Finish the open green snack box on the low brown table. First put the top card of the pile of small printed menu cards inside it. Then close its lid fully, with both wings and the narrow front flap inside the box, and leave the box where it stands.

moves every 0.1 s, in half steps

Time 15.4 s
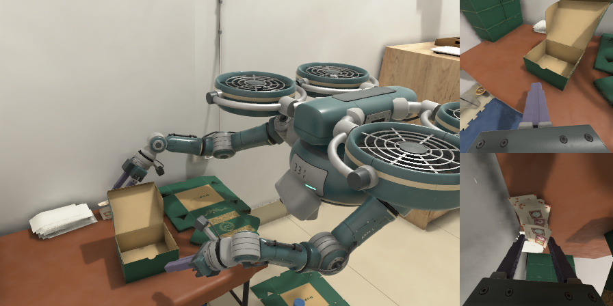C526 R409667495441574467549500413049e498629528 L466661417425557532539500592000e561645415

R504472492502500499500 L499504506
R510440486502500496500 L496508512
R516410480503500493500 L492512517
R519398478504500492500 L490514521
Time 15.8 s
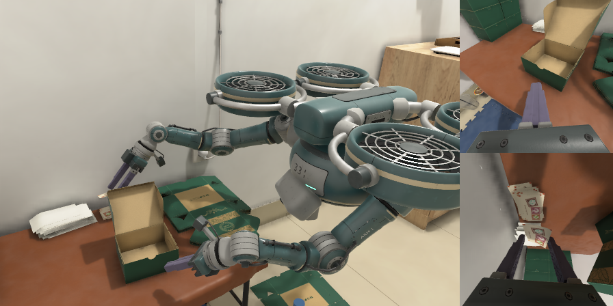C526 R411655492443576468549500413049e496626528 L466663419425557532539500592000e561645416

R522392476504500492500 L489516524
R523394473504500492500 L491516523
R528404467504502492500 L493512519
R533416456504502492500 L494510513
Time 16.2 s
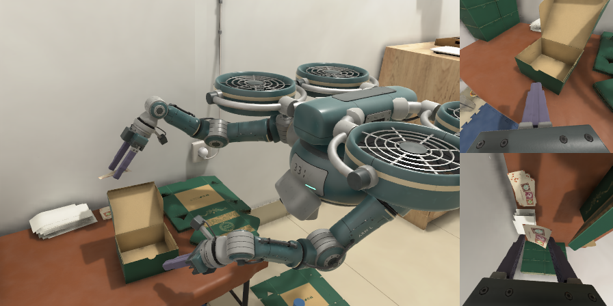C526 R416635487447580471548500412049e492616523 L464666424425557532539500592000e561645419

R544438440504502492500 L497508509
R554456426503500493500
R562476416503502493500 L499502503
R565488409503502493500 L500500500
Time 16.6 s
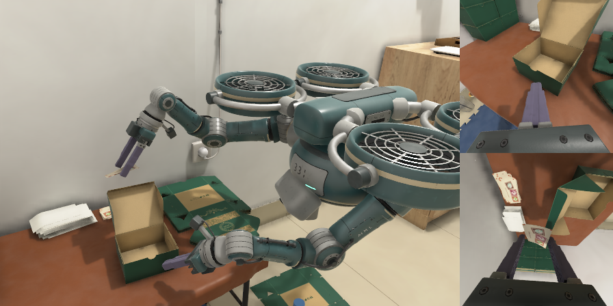C526 R425627475450582474547501412049e491613516 L463666424425557532539500592000e561645419

R565498407502502492500
R566506404502500492500
R564514405503500493500
R562522409503500493500
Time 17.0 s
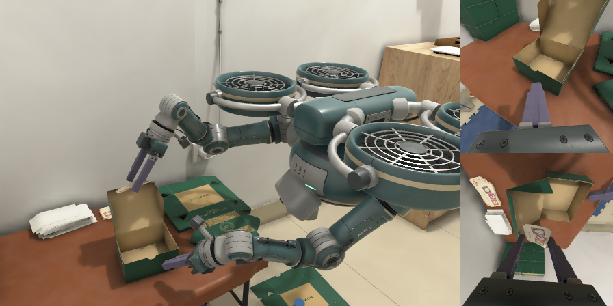C526 R439628454453585476546500411049e491613504 L463666424425557532539500592000e561645420

R556534415
R546550429502502496500
R533570449500500500500
R521584467498500501500
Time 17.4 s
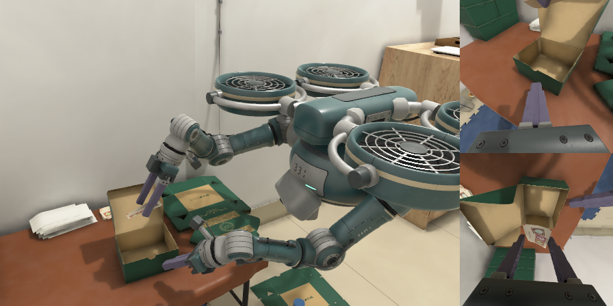C526 R447639442454586477545500411049e494618496 L463666424425557532539500592000e561645420

R511588483498500504500
R504578492
R502554496
R501530497498500501500
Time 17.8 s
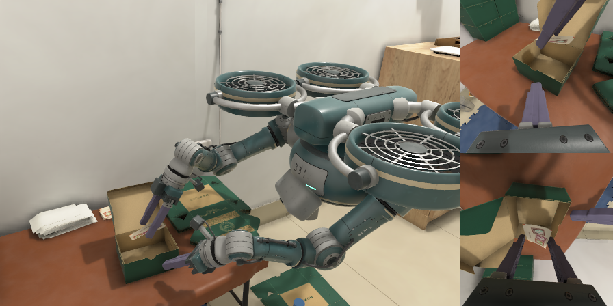C526 R449652440453585477545501411049e497628498 L464666425425557532539500592000e561645419

R499512498
hold
hold
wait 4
R500498500
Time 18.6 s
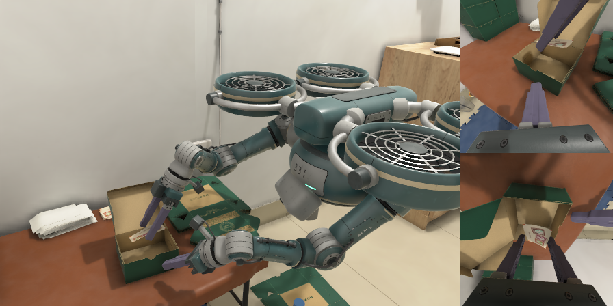C526 R448653440453585476545500411049e497629498 L463666424425557532539500592000e561645419

hold
hold
hold
R500520500 L498500501
R498542501e504516514 L496502505
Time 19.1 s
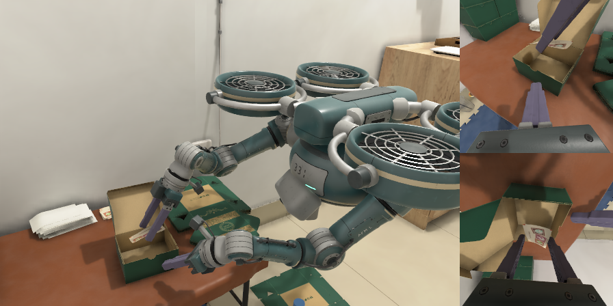C526 R448655440453585476545500411049e497629498 L463666425425557532539500592000e561645419

R498560501500502500500 L496502508
R498566501 L495504511e498498497
R500568500 L495502511e499496491
R500566500 L495502511e499496491
